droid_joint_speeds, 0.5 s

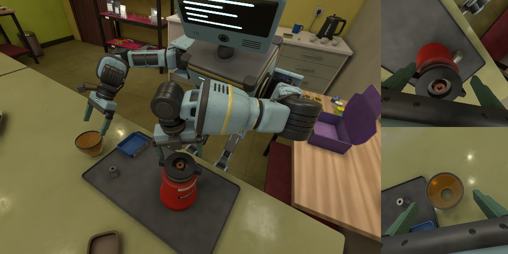R joints 112 55 -72 111 -121 83 58, 604 -282 135, 57 -3 -82, -6 -100 0, 110. L joints 141 18 -98 80 -69 101 -80, 532 97 186, -12 13 -98, -61 77 18, 110. Torso joints 338. Base. Camera 821 310 633, -62 -40 -67, -60 80 7

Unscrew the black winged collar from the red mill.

[0.00, 0.00, 0.00, 0.00, 0.00, 0.00, 0.00, 0.00, -0.05, 0.08, 0.01, -0.11, -0.12, -0.08, -0.35, 0.00, 0.000, 0.000, 0.000, 0.000]
